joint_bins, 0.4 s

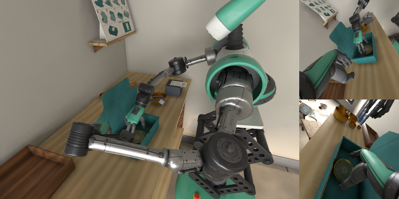R joints 78 -3 -87 77 65 -51 7, 429 250 50, 0 3 -100, 28 96 3, 96, tips 15 -12 123, 24 104 125, 6 106 126, -10 41 63, -22 40 57. L joints 16 76 9 78 121 -91 -74, 441 473 188, 8 -19 -98, -38 90 -21, 26, tips 15 -26 124, 21 -68 126, 4 -67 125, -12 -68 121, -27 -69 109. Torso joints 217. Base. Camera 156 818 628, 29 -80 -52, -94 -33 -1

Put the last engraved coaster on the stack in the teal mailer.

160 140 130 155 148 115 148 255 128 128 128 128 128 128 128 128 128 128 127 129 128 128 129 128 128 128 128 128 128 128 70 128 128 128 128 128 128 128 128 128 128 128 128 128 128 128 128 128 128 128
